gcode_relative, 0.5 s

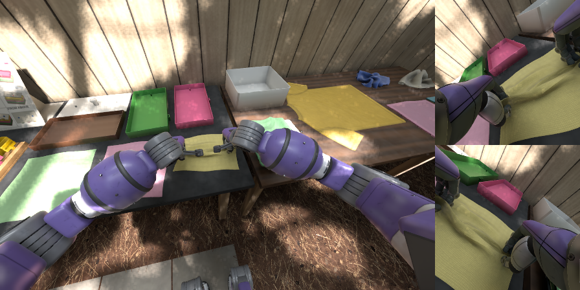R 507 -131 14, 3 0 -100, 100 -1 3, 8, tips 16 37 122, 21 59 124, 4 62 124, -12 58 122. L 506 50 12, 3 0 -100, -100 0 -3, 0, tips 18 -49 116, 20 -61 123, 4 -65 123, -13 -69 122. Base. Camera 168 -16 482, 61 -13 -78, -21 -98 0

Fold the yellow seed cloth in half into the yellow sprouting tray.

T1 G91 G1 X-0.1 Y0.2 Z0.5 A0.2 B-0.1 C0.4 S14.6
T1 M100 (thumb) 0.0 -0.9 0.5
T1 M100 (middle) 0.0 -0.3 0.9
T1 M100 (ring) 0.0 -0.9 0.0
T2 G91 G1 X0.2 Y-0.6 Z-1.9 A0.0 B0.0 C0.0 S12.9
T2 M100 (thumb) -2.3 15.0 6.2
T2 M100 (index) 1.1 -7.4 4.0
T2 M100 (middle) -0.1 -0.2 1.1
T2 M100 (ring) 0.0 5.1 0.1
